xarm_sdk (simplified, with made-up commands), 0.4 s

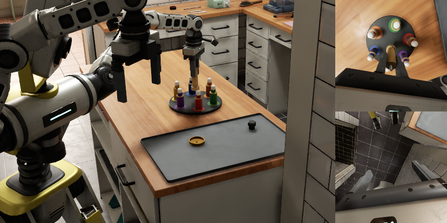R 403 5 432, 0 0 -100, 0 100 0, 110. L 37 763 141, 1 0 -100, 20 -98 0, 23. Base. Camera 1071 -747 848, -56 71 -43, 80 60 -5
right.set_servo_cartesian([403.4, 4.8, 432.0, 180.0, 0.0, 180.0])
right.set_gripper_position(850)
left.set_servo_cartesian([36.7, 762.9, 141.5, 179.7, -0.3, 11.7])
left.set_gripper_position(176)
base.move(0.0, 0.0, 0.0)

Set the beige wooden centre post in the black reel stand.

right.set_servo_cartesian([403.6, 4.7, 431.9, 180.0, 0.0, 180.0])
left.set_servo_cartesian([36.9, 761.8, 110.6, 180.1, 0.0, 11.7])
left.set_gripper_position(0)
